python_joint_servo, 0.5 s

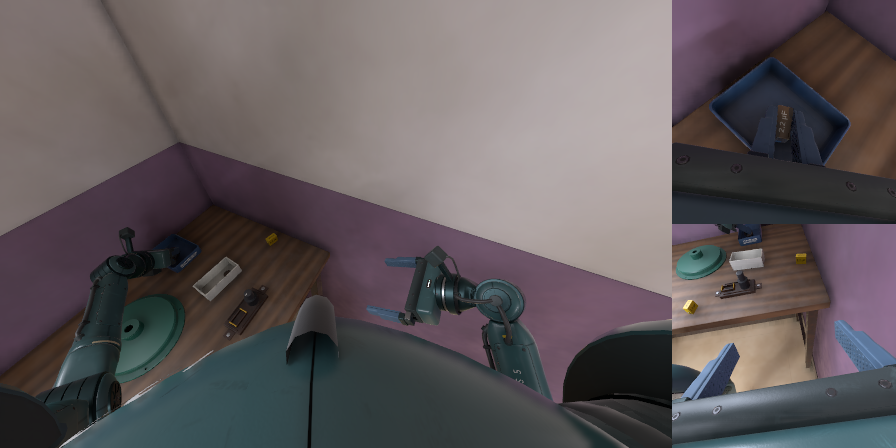R joints -22 7 7 136 -124 79 -57, 327 -125 185, 44 71 -55, 87 -49 6, 110. L joints 16 24 16 61 44 -41 144, 566 500 35, 75 3 -66, 4 -100 -1, 17. Torso joints 493. Base. Camera 108 -6 639, 66 -5 -75, -7 -100 0
right.servo_j([-0.389, 0.122, 0.124, 2.365, -2.162, 1.382, -0.988])
right.gripper.move(0.110)
left.servo_j([0.274, 0.426, 0.276, 1.059, 0.768, -0.709, 2.510])
left.gripper.move(0.017)
torso.move(0.493)
base.move(0.000, 0.000, 0.000)

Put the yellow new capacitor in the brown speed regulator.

left.servo_j([0.274, 0.426, 0.276, 1.061, 0.767, -0.710, 2.512])
left.gripper.move(0.037)
